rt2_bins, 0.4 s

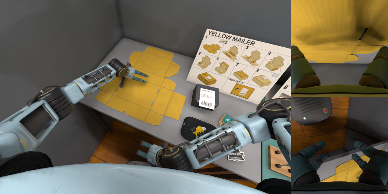R 206 0 853, 21 36 -91, 26 87 41, 63, tips 19 -40 124, 19 40 124, -19 40 124, -19 -40 124. L 657 141 831, 55 -19 -82, 32 95 0, 112, tips 19 94 113, 19 -95 113, -19 -95 113, -19 95 113. Base. Head 6 59. Camera 121 7 1468, 51 5 -86, 10 -99 0

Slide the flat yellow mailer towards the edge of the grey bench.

0 128 128 128 128 128 128 111 128 128 128 128 128 128 128 128 128 128 128 128 127 128 113 128 128 128 0 128 128 128 128 128 128 128 128 128 128 128 128 128 128 128 128 128
